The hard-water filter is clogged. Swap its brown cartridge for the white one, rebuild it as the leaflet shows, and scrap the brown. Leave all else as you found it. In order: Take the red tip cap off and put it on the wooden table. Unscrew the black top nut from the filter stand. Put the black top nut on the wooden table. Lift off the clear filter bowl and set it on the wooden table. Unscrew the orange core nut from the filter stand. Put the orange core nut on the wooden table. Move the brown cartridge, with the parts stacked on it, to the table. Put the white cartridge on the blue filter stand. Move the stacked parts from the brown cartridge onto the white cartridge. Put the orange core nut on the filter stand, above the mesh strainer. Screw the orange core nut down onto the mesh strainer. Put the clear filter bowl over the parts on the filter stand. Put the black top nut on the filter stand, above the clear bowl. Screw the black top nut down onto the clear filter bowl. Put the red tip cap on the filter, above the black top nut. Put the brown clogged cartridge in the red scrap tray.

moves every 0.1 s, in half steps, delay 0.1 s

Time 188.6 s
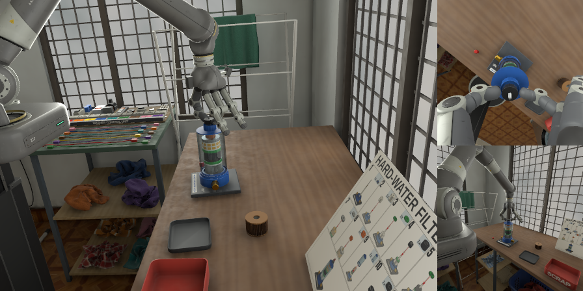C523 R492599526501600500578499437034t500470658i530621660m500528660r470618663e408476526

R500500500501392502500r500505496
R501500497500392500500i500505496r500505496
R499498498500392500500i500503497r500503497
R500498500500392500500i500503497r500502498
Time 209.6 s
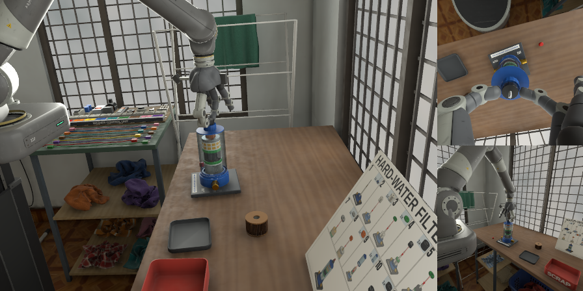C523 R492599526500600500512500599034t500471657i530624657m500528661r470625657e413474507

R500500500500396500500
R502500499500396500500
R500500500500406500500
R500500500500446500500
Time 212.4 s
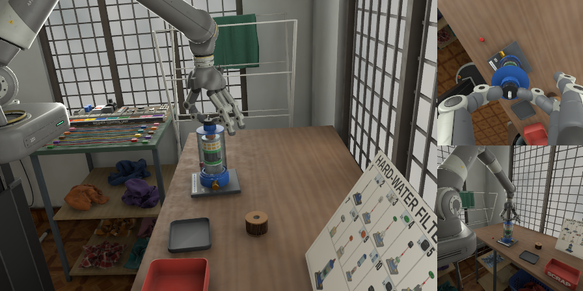C523 R491599526500600501571501430024t500474657i530595676m500522659r470595676e408477529

R503500501498610501500
R503500501499610498500
R503500501499610498500
R503500501500610500500
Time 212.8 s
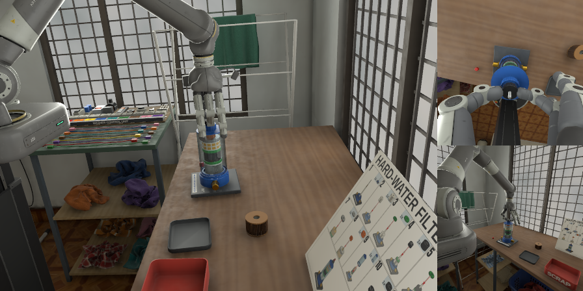C523 R491599526500600500492500400024t500475657i530595676m500522660r470595676e406481538

R504500500500612500500
R504500500500612500500
R503500501501610502500e495542553
R502500499499610503500
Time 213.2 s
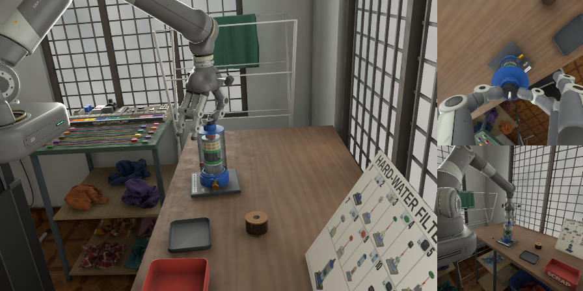C523 R492599526500600500419501442024t500476657i530595676m500523660r470595676e405489549

R502500499498610501500
R502500499500584500500
R503500501500540500500
hold
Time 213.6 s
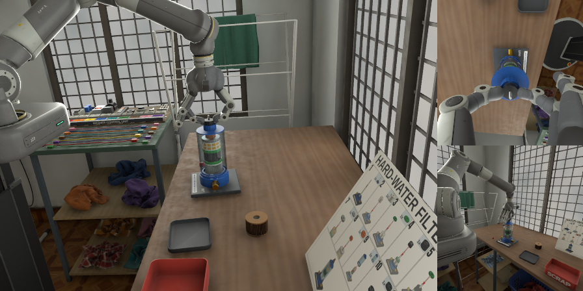C523 R492599526500600500400500508024t500476657i530595676m500523660r470595676e404496557

hold
Rt500504498m500489495
Rt500501500m500496499
Rt500499500m500501500
R501496502t500498500m500502500
R500476500t500496500m500502500
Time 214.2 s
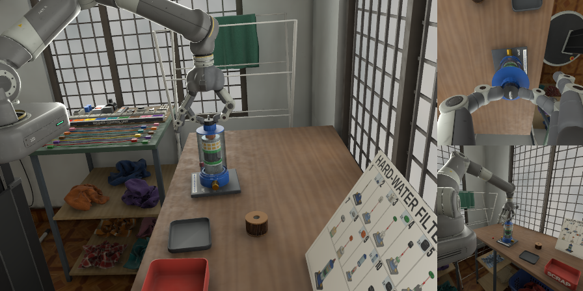C523 R492599526501600500400501509027t500476657i530595676m500526661r470595676e404496557

R500452500501498502500t500495500m500503499
R496448500501490502500t500493500i500515492m500505499r500514493
R494458506498476501500t500494501i500519489r500517491
R494468520498448501500t500495501i500522486r500520488
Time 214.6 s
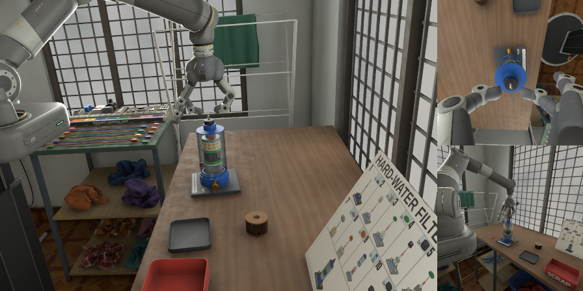C523 R492589526500600500400500503037t500470657i530603672m500530660r470603672e401490554

R490474533500422500500i500515489r500515489
R486482537500412500500i500510492r500512491
R484492541500410500500i500506495
R484498546500410500500r500504497
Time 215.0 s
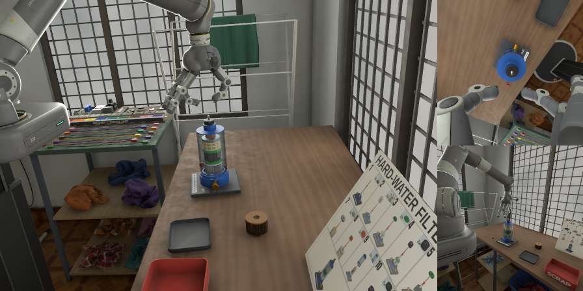C523 R489584534500600500416500446042t500467657i530622659m500531660r470622659e397481548

R484500546501412502500
R484500546501412502500
R484504546500412500500
R484508546500412500500r500501499
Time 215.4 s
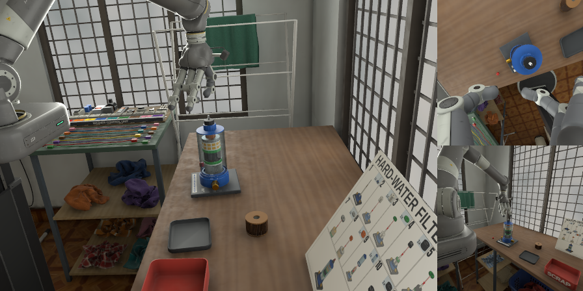C523 R486585544500600500470500405042t500466658i530624657m500531660r470624658e395477543

R486512545500410500500
R485520540500410500500
R486528537500412500500
R486536537502412499500r500502498e510504496
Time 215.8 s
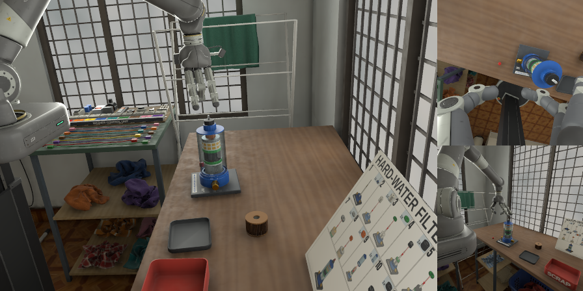C523 R483589554500600499539499408042t500466658i530624657m500531660r470623658e396475539

R488546536503412501500
R489560531501412502500
R492572524500412500500
R493590519502414499500
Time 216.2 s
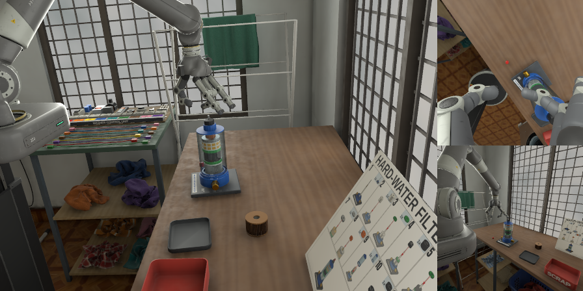C523 R480600561500600500589500455042t500466658i530624657m500531660r470623659e401478539

R494604513502418499500
R497610507502428499500
R500612500502436499500
R501608497502442499500
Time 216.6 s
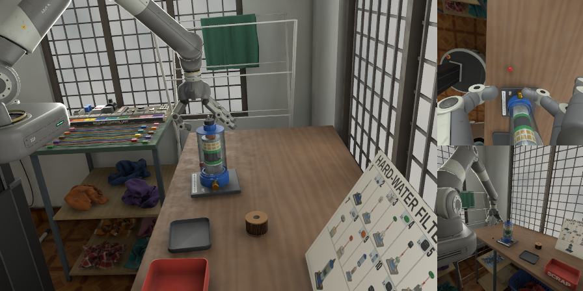C523 R479624564500600500599500514042t500466658i530624657m500531660r470623659e413488540

R501598497502448499500
R500572500502462499500
R499548498501476497500
R501526497501488497500
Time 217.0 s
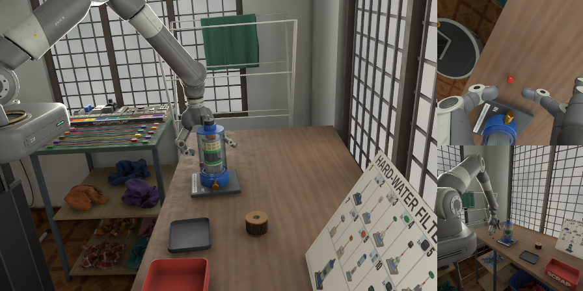C523 R479642564499600500588500548042t500466658i530624657m500531660r470623659e422498540

R499514498
hold
hold
hold
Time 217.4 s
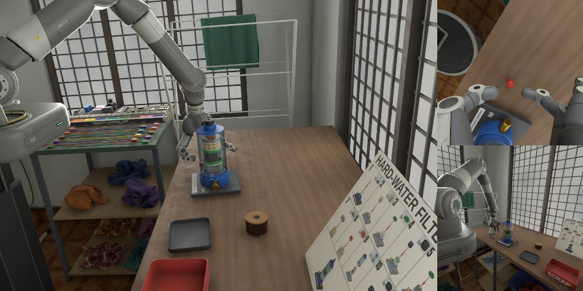C523 R479645564500600500586500551042t500466658i530624657m500531660r470623659e422499539

R500508500t500502500m500499500r500502498
R501518502t500504499i500498502m500495498r500501499
R499526503t500504500i500500499m500497500r500502498
R501528502i500499500m500497499r500502498
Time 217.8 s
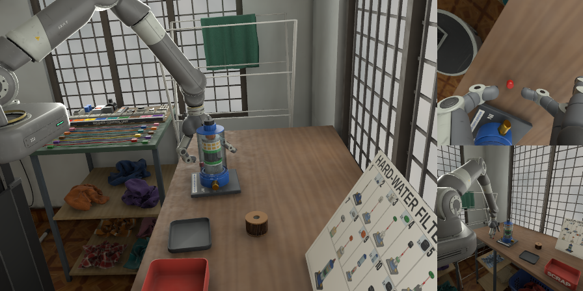C523 R479648564500600500586500551037t500468657i530624658m500529659r470622660e424501540

R500524500500500500500t500505499i500497503m500493498r500499501
R499518498t500499500i500503497m500499500r500503497
R500508500t500503499i500503498m500495499r500501499
Rt500499501i500504496m500502502r500504496
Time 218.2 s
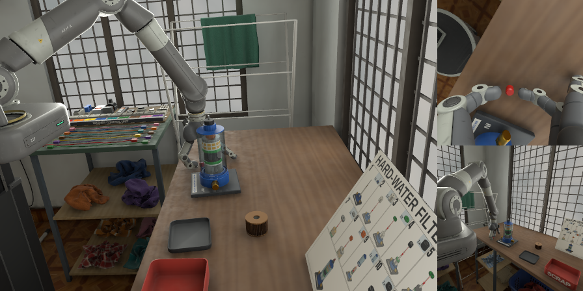C523 R479653564500600500586500551031t500471657i530621660m500525659r470621660e425504541

Rr500505496
hold
Rt500504500m500496500r500503497
Rt500506500m500495500
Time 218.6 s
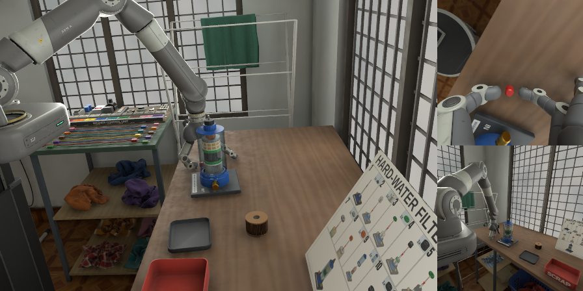C523 R479653564500600500586500551032t500471658i530624657m500526660r470624657e425504541

Rm500495500
Rt500504500m500495500
Rt500503500m500495500
Rt500503500m500495500
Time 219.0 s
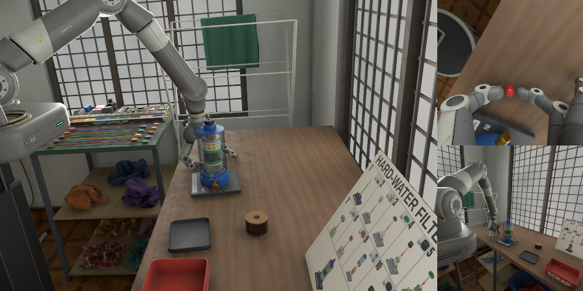C523 R479653564500600500586500551020t500477658i530624657m500519660r470624657e425504541

Rt500503500m500495500
Rt500504500m500495500
Rt500500499m500499500
Rt500501498i500498502m500497498r500498502
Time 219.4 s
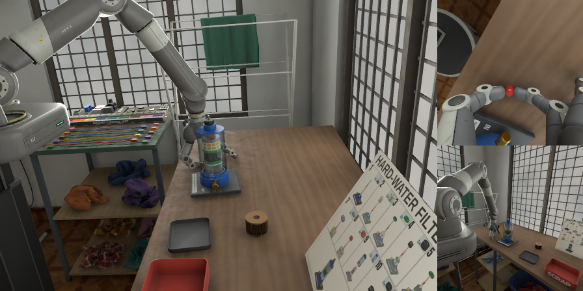C523 R479653564500600500586500551013t500479659i530624657m500515661r470624657e425504541

Rt500503497i500494505m500494496r500493506
Rt500504498i500493506m500493496r500493506
Ri500492506r500492506
Rt500505499i500492506m500493497r500492506
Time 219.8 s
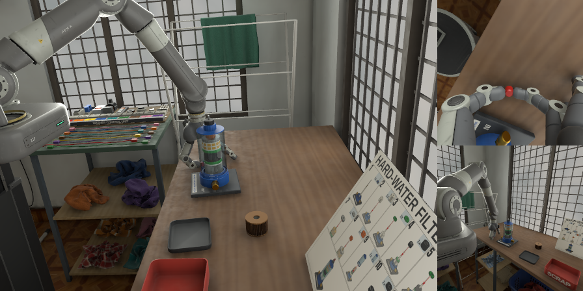C523 R479653564500600500586500551012t500479657i530619662m500514659r470619662e425504541

Ri500492506r500492506
R497496499i500492505r500492505
R497488499t500504498i500492505r500492505
R499478498i500492505r500492505
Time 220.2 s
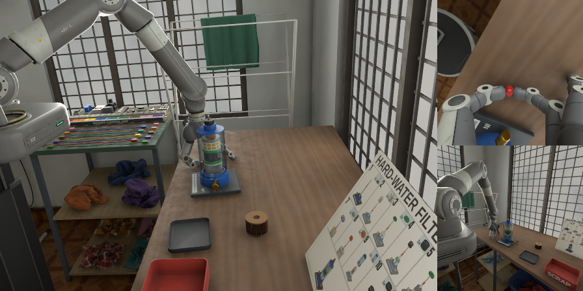C523 R479652564501600500586499551011t500480658i530611667m500514660r470611667e425503541

R500468500i500492505r500492505
R500468500i500492505r500492505
R500472500i500492504r500492504
R500484500i500493504r500494503
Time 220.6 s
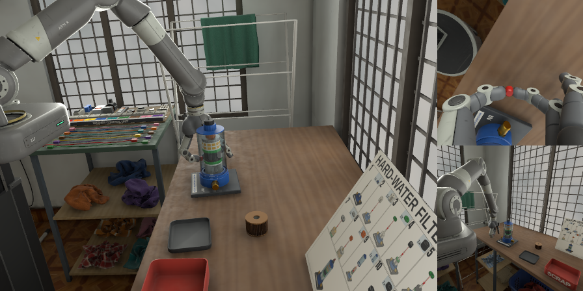C523 R479645564500600500586499551011t500480657i530602673m500514660r470602673e422498539

hold
Ri500496502r500496502
hold
R501496497t500505498i500499500m500491496
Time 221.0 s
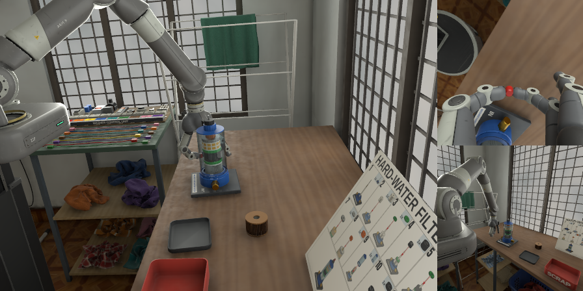C523 R479644564500600500586500551011t500480657i530595677m500514660r470595676e422498539

R504476488500504500500t500506497m500489494e491486496
R510454475500506500500e484470486
R511430462500510500500t500507497m500488494
R515416453500512500500
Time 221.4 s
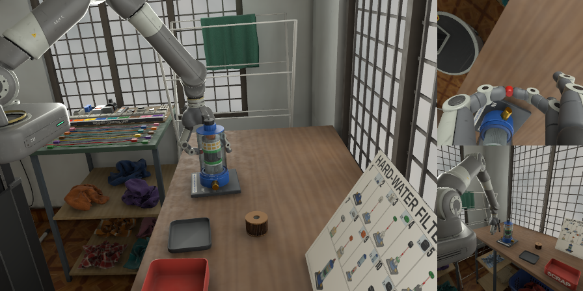C523 R481635559501600500588499547010t500480657i530595676m500514659r470595677e419492536

R519410448499514503500
R520410445499514503500
R521410444500514500500
R521412439500514500500
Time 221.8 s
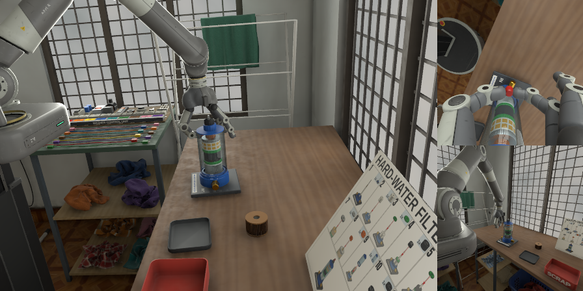C523 R485614547501600500593499537010t500480657i530595676m500514659r470595677e413480527

R521416437498514501500
R523418436498514501500
R522424438499514503500
R520434442499512503500
